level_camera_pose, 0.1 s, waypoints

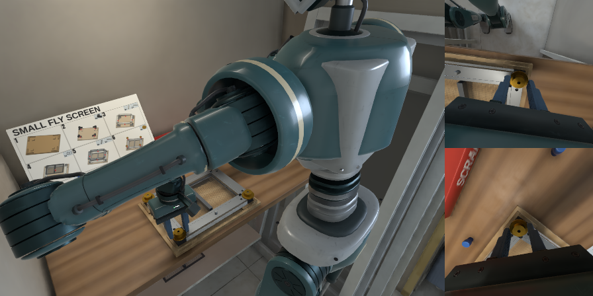R -62 597 833, 0 100 0, 100 0 -2, 35. L -143 596 524, 0 100 0, -85 0 -53, 35. Base. Camera 1479, -2 54 84, 100 4 0
R485649458500600500600500498035 L464649381500600500415500447035 B500500500

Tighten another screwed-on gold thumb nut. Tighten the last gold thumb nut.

R485649458501600500596499530035 L464649381500600500436500423035
